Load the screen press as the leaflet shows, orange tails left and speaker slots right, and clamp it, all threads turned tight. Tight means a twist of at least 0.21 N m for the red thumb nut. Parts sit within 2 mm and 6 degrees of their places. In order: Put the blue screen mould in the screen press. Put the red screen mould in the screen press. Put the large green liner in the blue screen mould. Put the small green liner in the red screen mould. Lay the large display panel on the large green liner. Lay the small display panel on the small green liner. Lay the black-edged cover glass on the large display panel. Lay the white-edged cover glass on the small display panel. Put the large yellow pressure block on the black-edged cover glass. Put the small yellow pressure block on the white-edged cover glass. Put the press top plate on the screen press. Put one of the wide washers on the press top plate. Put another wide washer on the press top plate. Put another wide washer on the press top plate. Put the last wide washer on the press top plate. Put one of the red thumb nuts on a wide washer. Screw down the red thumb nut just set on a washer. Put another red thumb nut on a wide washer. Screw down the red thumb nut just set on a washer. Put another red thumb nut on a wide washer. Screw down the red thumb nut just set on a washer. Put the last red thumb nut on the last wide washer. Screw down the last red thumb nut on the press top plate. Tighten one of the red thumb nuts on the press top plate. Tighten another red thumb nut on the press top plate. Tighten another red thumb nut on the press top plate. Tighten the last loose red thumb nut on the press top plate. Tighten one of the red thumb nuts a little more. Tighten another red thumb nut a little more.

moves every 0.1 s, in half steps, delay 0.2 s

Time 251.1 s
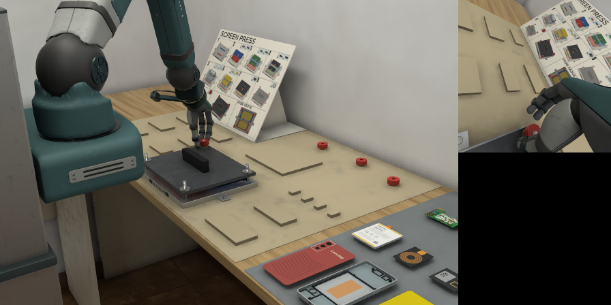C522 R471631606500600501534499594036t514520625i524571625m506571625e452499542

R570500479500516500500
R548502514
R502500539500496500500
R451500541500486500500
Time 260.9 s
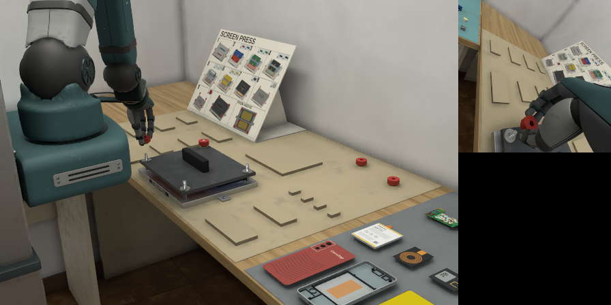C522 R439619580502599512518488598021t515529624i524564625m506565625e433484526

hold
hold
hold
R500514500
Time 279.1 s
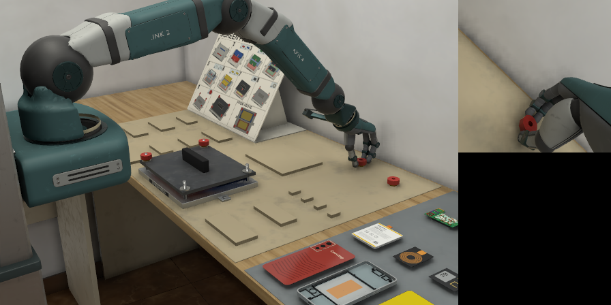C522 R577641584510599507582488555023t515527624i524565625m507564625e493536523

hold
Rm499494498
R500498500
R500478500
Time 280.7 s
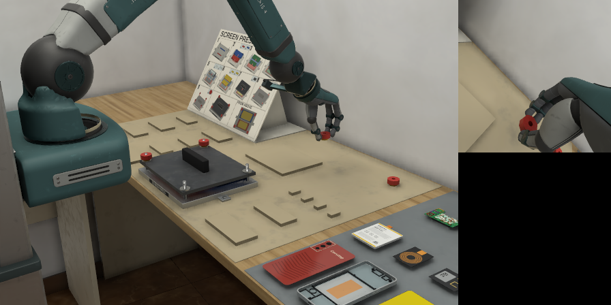C522 R548619573510599508580487559021t515527624i524564626m506563625e478501517

R398502464499492502500
R398502464499492502500
R399502467499492502500
R410502471499492502500
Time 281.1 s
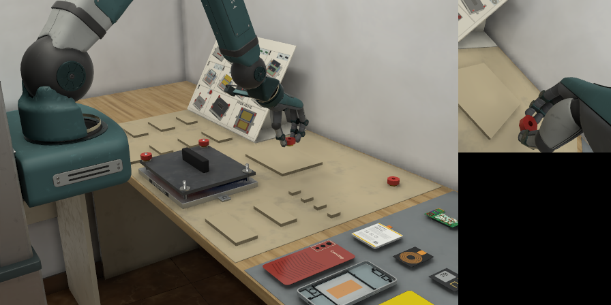C522 R526619566510599508577487563021t515527624i524564626m506563625e470492514

R426502475499492502500
R449502483499494502500
R466502489499496502500
R482500496
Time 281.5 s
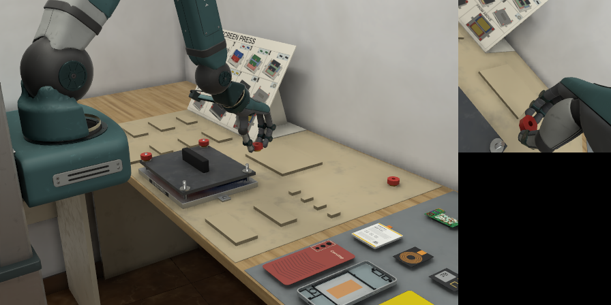C522 R507619559509599509573487567021t515527624i524564626m506563625e463487513

hold
hold
hold
R499516502
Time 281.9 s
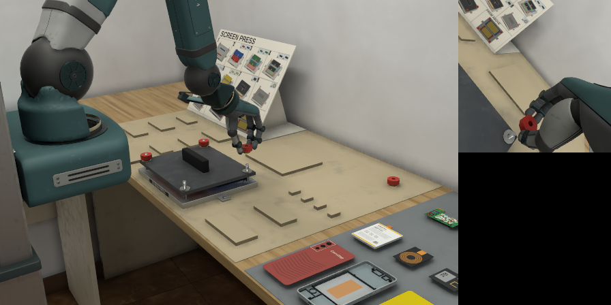C522 R502619557509599508572488569021t515527624i524564626m506563625e462486513

R499530502
R500532500t500510498i499494498m500495499
R500526500
R500520500
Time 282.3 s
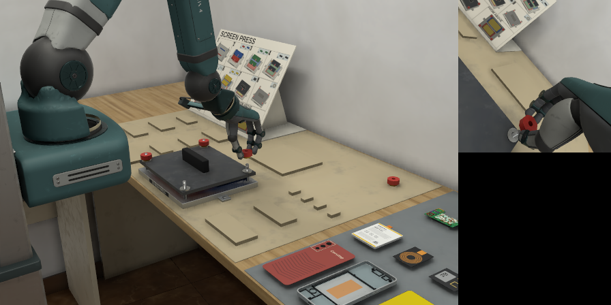C522 R502623558508599508572488569021t515527624i524564626m506563625e464488515

R500518500
R500520500
R500522500
hold
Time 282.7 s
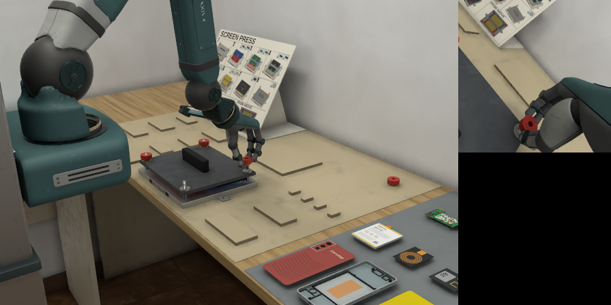C522 R502627558508599508572488569021t514527624i523564625m506562626e467492518

R498504499
R498500499
hold
Rt502508498i500496499m500496498
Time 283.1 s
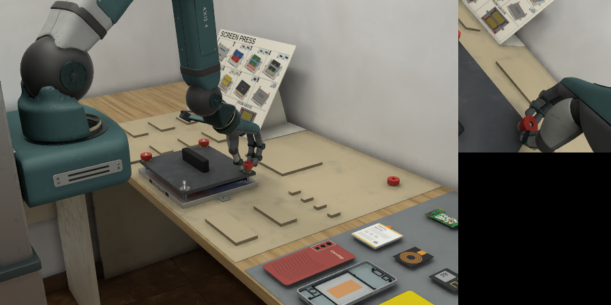C522 R503630558508599508572488569022t514527624i524564626m506564626e468494520

Rt501503500i500499500m500499500
Rt500499500i500501500m500501500
Rt500497500i500503500m500503500
Rt500495500i500505500m500505500
Rt501494500i500507500m500509499
Rt501497500i500504500
Rt501500500m500503499
R502500501497498501500t501501500
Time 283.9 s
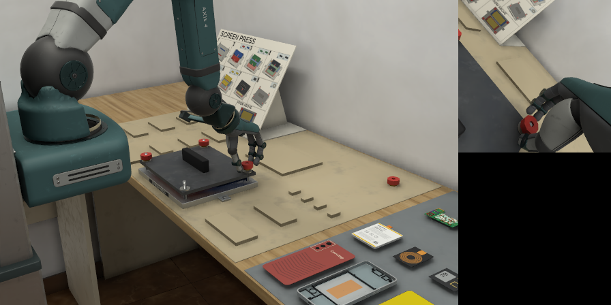C522 R502630558508599508572488569034t514522624i524571626m506571626e468494520

R501504503491498507500m500499500
R499506504486498514500
R478502509490494509500
R462500509497492503500
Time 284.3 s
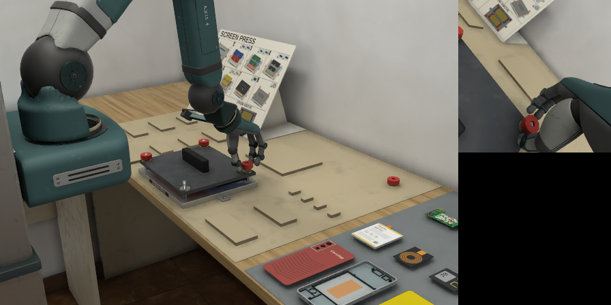C522 R502631558505600504571494570035t515522624i524571626m506572625e468494519

R499500478499504502500
R545502448499518502500m501498499
R555500471m500495499
R537500516
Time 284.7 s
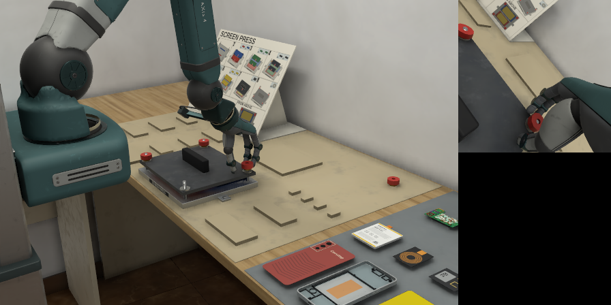C522 R501631556502600501572498569037t515522624i524572626m506576626e467493519

R495500549500490500500
R458500557501482498500
R446498525501486498500t504503500
R459500483500496500500t504506500
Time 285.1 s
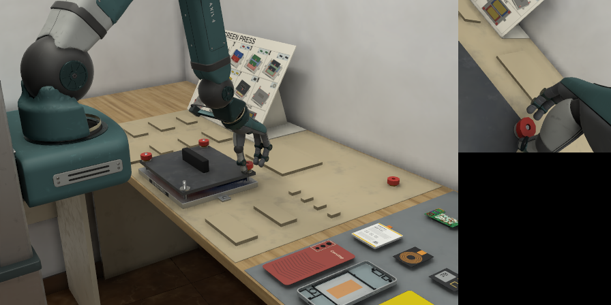C522 R504631560501600500571499570039t511518625i524571626m506571625e469494519

R506500449502512501500t501502500
R550502440502522501500
R555502471
R537500516498502499500
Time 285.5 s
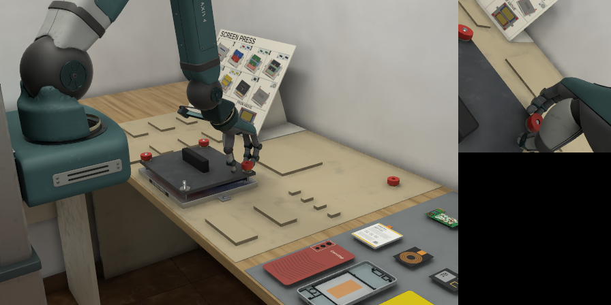C522 R501631556502600502572498569037t515523625i524573626m507575626e467493519

R495500547498490499500
R456500554500482500500
R448500525501486498500
R461502485500496500500t504505500
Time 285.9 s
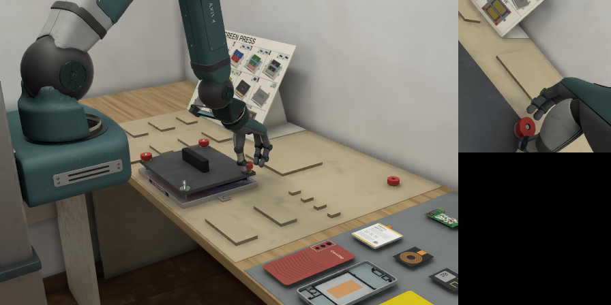C522 R504631560501600501571499570039t511518625i524571626m506571625e469494519

R505500451502510501500t501501500
R548498439502520501500
R555502471499516502500
R537500516499502502500
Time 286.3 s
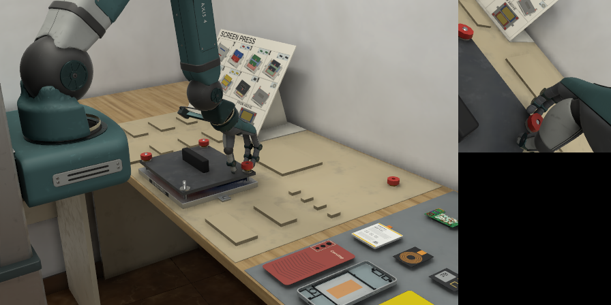C522 R501631556502600501572498569037t516523625i524573626m507575626e467493519

R495500549500490500500
R456500554500482500500
R446500525501486498500
R461500485t504505499
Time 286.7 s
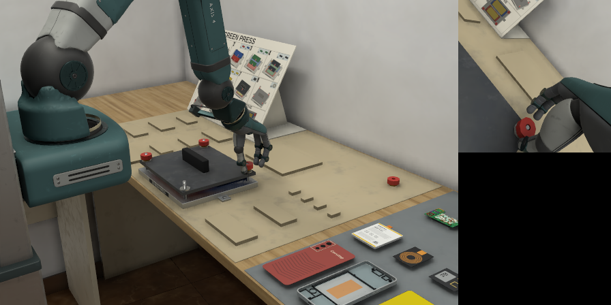C522 R504631560501600501572499570039t511517625i524571626m506571625e469494519

R505500451500510500500t501502500
R548500439500520500500
R555502471499516502500t499500500
R537500516499504502500
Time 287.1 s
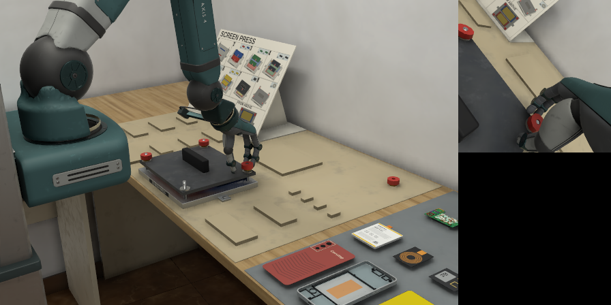C522 R501631556502600501572498569036t516523624i524572626m507575626e467493520

R495500547500490500500
R456500554501482498500
R446500525501486498500t504503500
R461502485500496500500t505505500
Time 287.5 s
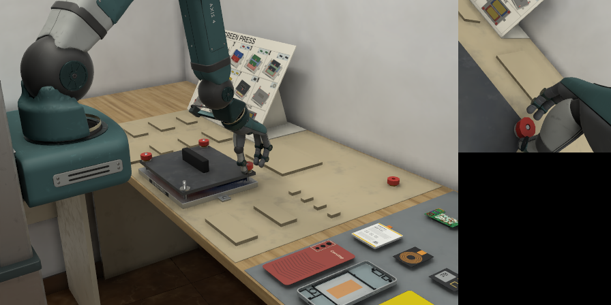C522 R504631560501600501571499570039t510518624i524571626m506571625e469494519

R505500451500510500500t502502500
R548498439500520500500
R555502471499516502500t499500500
R537502516499504502500
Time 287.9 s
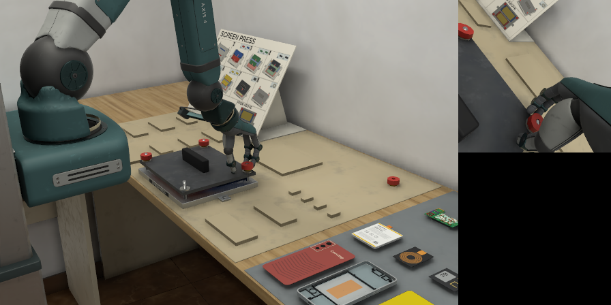C522 R501631556502600501572498569037t516523624i524573626m507575626e467493520

R495500549500490500500
R456498556501482498500
R446498525501486498500
R461502484t504505500
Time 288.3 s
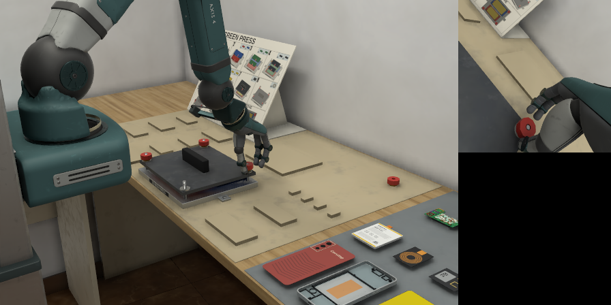C522 R504631560501600501572499570039t510517625i524571626m506571625e469494519

R506502449500510500500
R547500436500520500500
R539502453499516502500
R517500477
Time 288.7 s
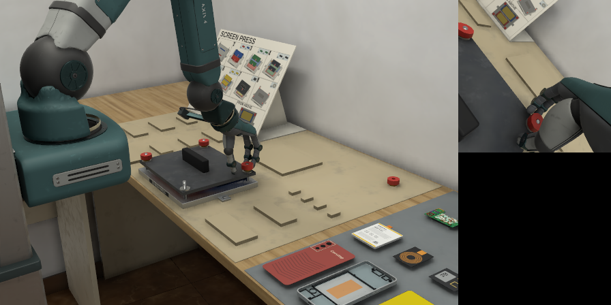C522 R501631556502600501572498569037t515523625i524573626m507575626e467493520

Rt500499500i499495499
hold
hold
Ri500498500
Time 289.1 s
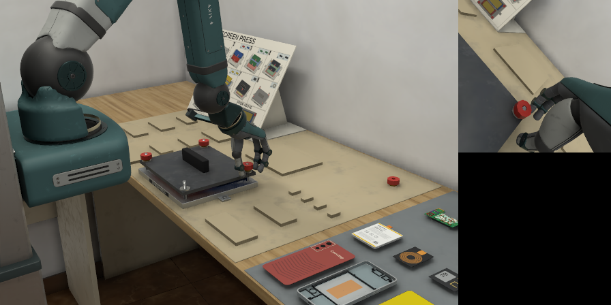C522 R504631551501600501575498566034t516523625i524572625m506571625e470493516

Ri500499500
Ri500501500
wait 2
R515500518
R521500540500496500500
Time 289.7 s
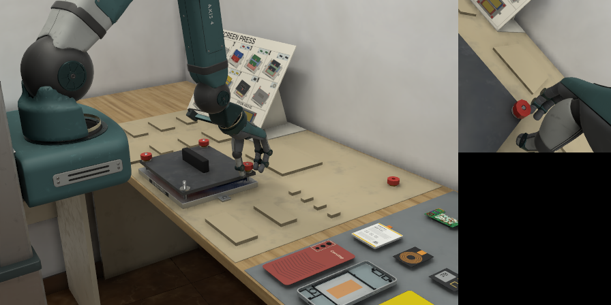C522 R504631551501600501575498566034t515522625i524571625m506571625e470493516

R492500557500488500500
R453498557500482500500
R443498526500486500500
R459502485500496500500t504506499
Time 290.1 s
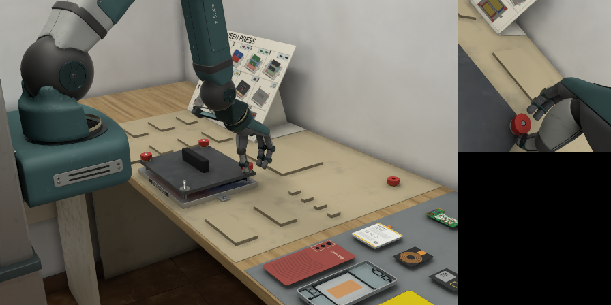C522 R506631558501600501573499569037t512519625i524572625m506571625e469494519

R506500449502510501500t501502499
R548500439502520501500t500501500
R554502471500516500500
R537500516500504500500i499496500
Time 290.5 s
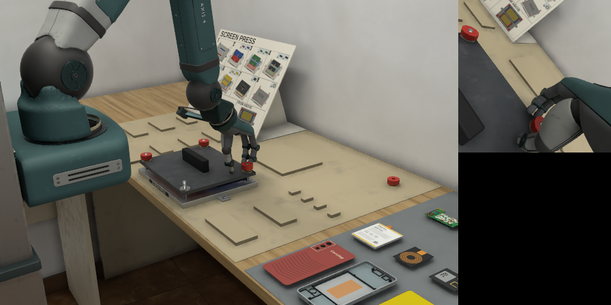C522 R499631557502600501571498571036t516523624i524572625m507575626e467493520

R496498550500490500500i500498500
R456500556498482499500
R446500525500486500500
R461500485t504505499
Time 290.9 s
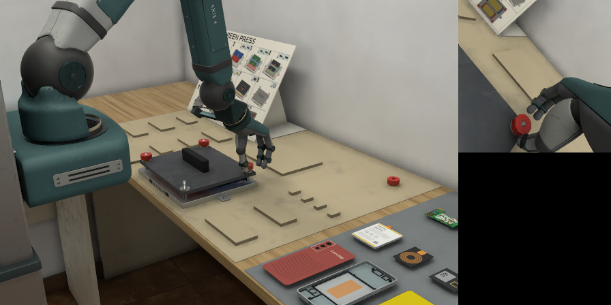C522 R505631558501600501573499568037t511519625i524571625m506571625e469494519

R506500449500510500500t501502500
R549500437500520500500
R554502471500516500500
R537500516500504500500t500499500
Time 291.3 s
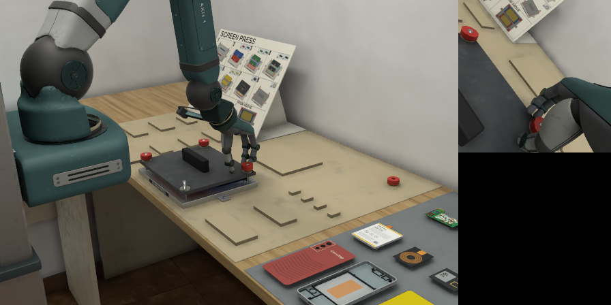C522 R499631557502600501571498571036t515523624i524571625m507575626e467493520

R495498549500490500500
R456500556500482500500
R446500525500486500500t504503500
R461500484t504505499
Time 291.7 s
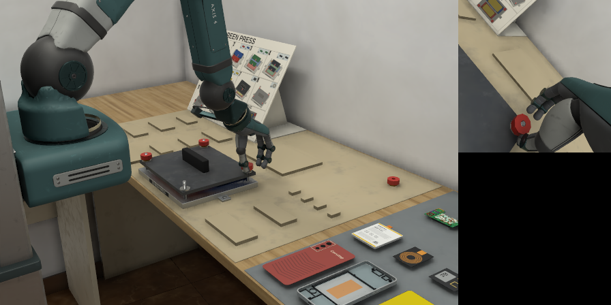C522 R505631558501600501573499568037t512520625i524571625m506571625e469494519

R505500451500510500500t501502500
R548500439502520501500
R555502471500516500500t499500500
R537500516500502500500
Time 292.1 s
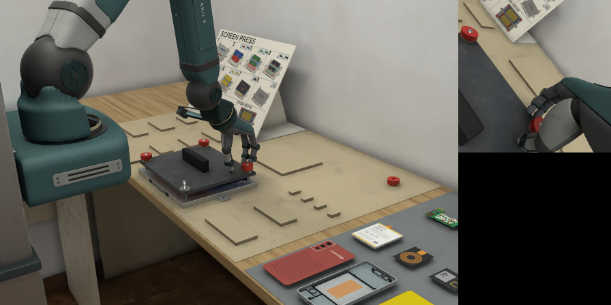C522 R499631557502600501571498571036t516523624i524571625m507575626e467493520

R495500547498490499500
R456500554500482500500
R446498525500486500500
R461500485500496500500t505505500
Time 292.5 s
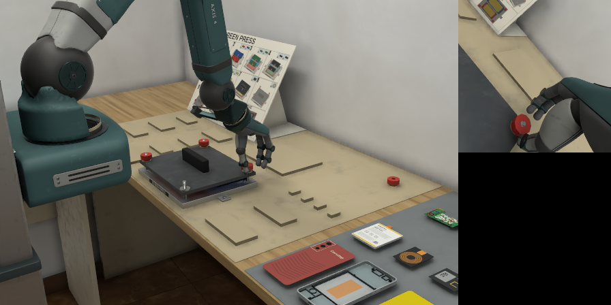C522 R505631558501600501573499569036t511520624i524571625m506571625e469494519

R505500451502510501500t502502500
R548500439502520501500t500501500
R555502471499516502500t499500500
R537500516500502500500
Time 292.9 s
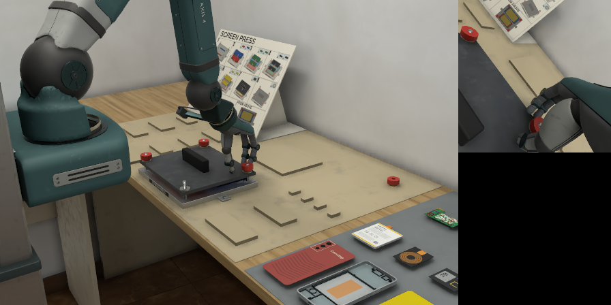C522 R499631557502600501571498571036t516522624i524571625m507575626e467493520

R495500547500490500500
R456500554500482500500
R446500525501486498500t504502500
R461500485t505505500
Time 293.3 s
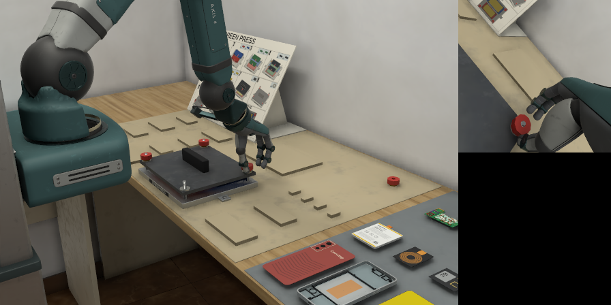C522 R505631558501600501573499569036t511520624i524571625m506571625e469494519

R505500451500510500500t502502500
R548500439499522502500t500501500
R555502471499516502500
R537500514500502500500
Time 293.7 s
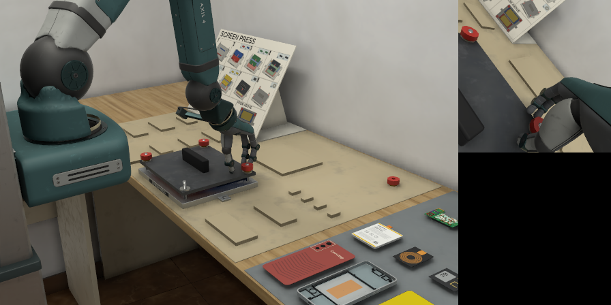C522 R499631557502600501570498571036t516522625i524571625m507575626e467493520

R495498547500490500500
R461500554500484500500
R472500517500492500500t505502500
R498500478500504500500t506506500
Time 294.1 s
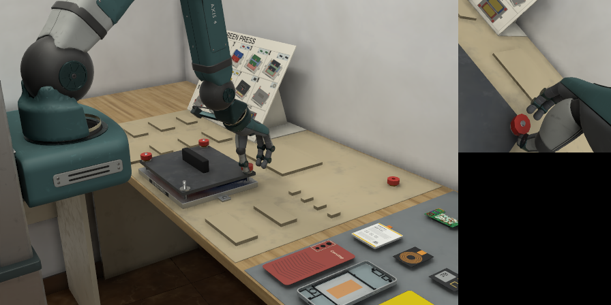C522 R505631558501600501573499569036t510520624i524571625m506571625e469494519

R506500472
Rt500501500
hold
hold
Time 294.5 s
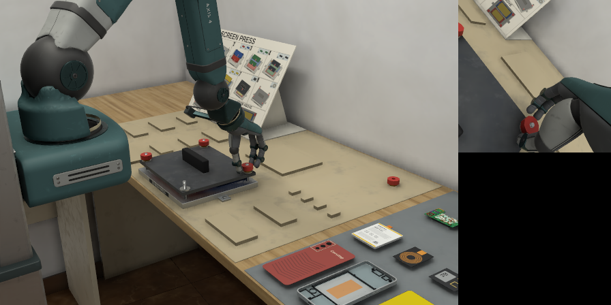C522 R503631558501600501572498570034t516523625i524571625m506571625e468494519

R503478497t500498500i500501500m500501500
R511458498500502500500
R541462498500508500500t500499500
R578474497500514500500
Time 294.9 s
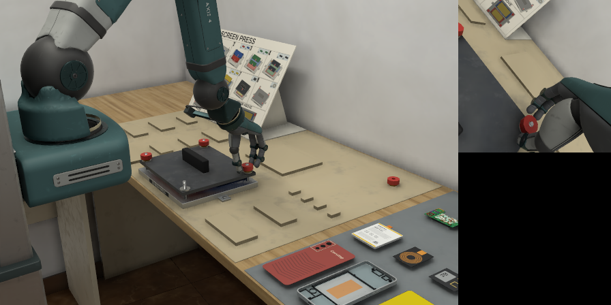C522 R503629558501600501572499570034t515522625i524571625m506571625e467492518

R598488494500516500500
R605496492501516498500
R605498492501516498500
R607498493501516498500
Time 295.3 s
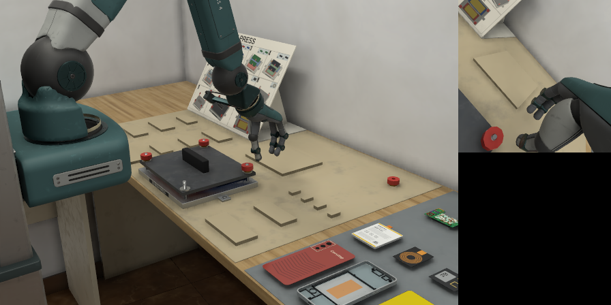C522 R517623557501600501578499563036t515521625i524572625m506572625e469490513

R608500491501514498500
R606500490501512498500
R606500490501512498500
R607500493501510498500
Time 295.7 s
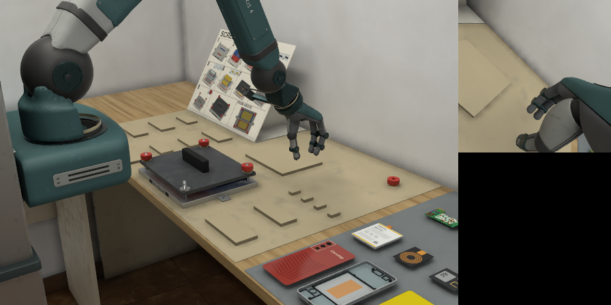C522 R540623556502600501584498554036t515521625i524572625m506572625e478496511

R605500492501510498500
R605500492501510498500
R605500492501510498500
R599504492501508498500
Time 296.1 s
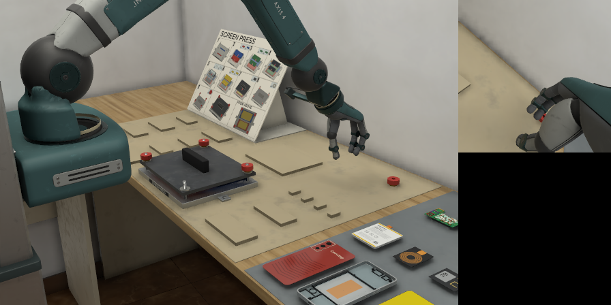C522 R563623554502600501588498547036t515521625i524572625m506572625e486505510

R575522494501506496500
R549538495
R524540498
R507532498
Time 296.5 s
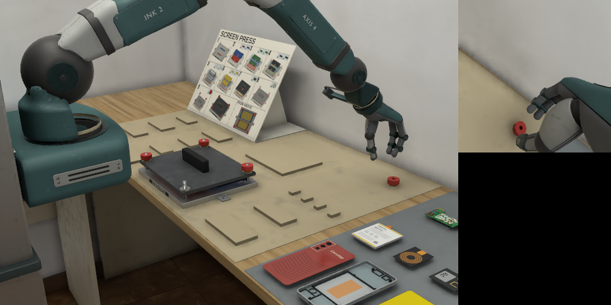C522 R583625553502600501591497541036t515521625i524572625m506572625e495518509

R501516498
R498504499500500500500
hold
hold
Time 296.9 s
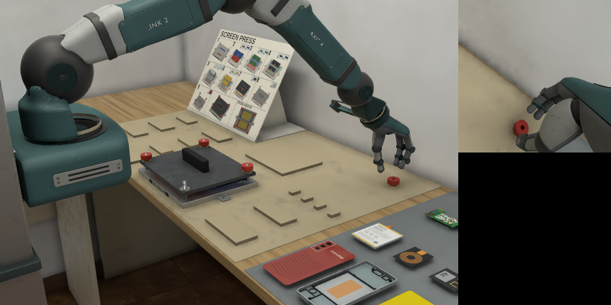C522 R586632553503600501591496541036t515521625i524572625m506572625e497524509

R500500500
hold
R504506500
R511518500500502500500
R515528499
R511534500
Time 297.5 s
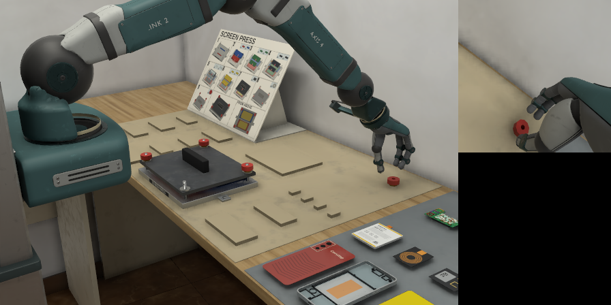C522 R586632553503600501591497541036t515521625i524572625m506572625e498525509

R506532500
R503524499
R501516498
R500506500
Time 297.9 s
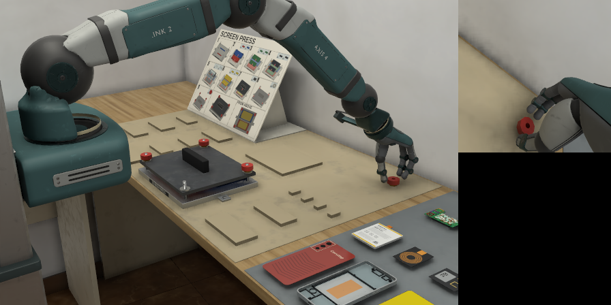C522 R589639553503600501592497540036t515521625i524572625m506572625e500532510

hold
Rt500506500i500495500m500495500
hold
Rt500506500i500495500m500495500
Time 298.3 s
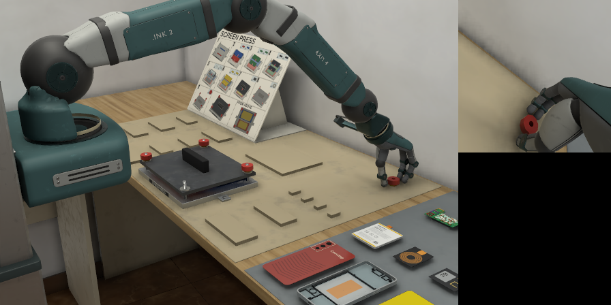C522 R589641553503600501592497540036t515521625i524572625m506572625e500533510

Rt500505500i500495500m500495500
Rt500505500i500495500m500495500
Rt500501500i500499500m500499500
Rt500505498i499498499m500498499
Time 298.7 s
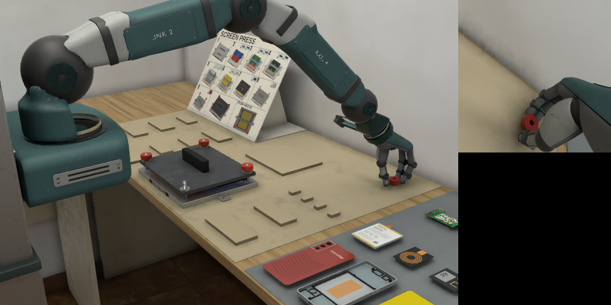C522 R589641553503600501592497540024t515527625i524566626m506566626e500533510

Rt501509497i499497499m500497498
Rt501512497i499495499m500495498
hold
R500500500i499494498m500495498
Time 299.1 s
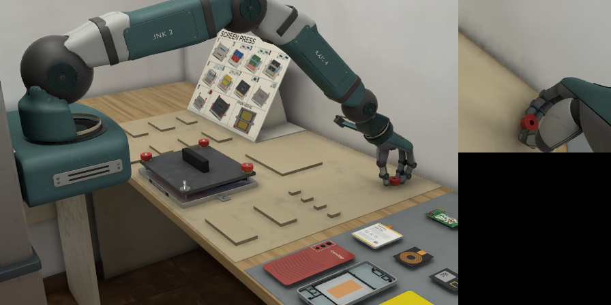C522 R589641553503600501592497540022t516529624i524566626m506565625e500533510

hold
hold
R500476500
R500448500
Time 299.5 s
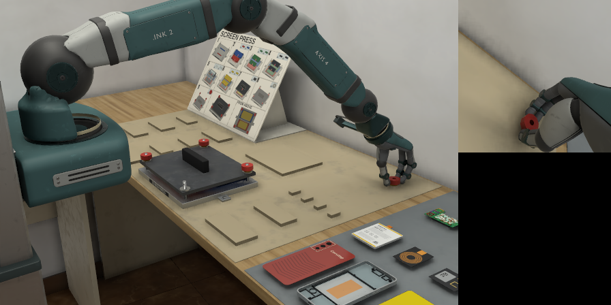C522 R589641553503600501592497540022t516529624i524565625m507565625e500533510

R500418500
R492406499
R458424499500498500500
R422454499500496500500
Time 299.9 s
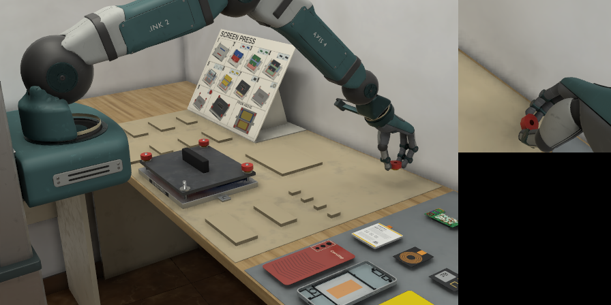C522 R589628553504600502592496540022t515529624i524565625m507565625e498526509

R400478499500494500500
R393494501499492502500
R389502499499490502500
R387502501499490502500
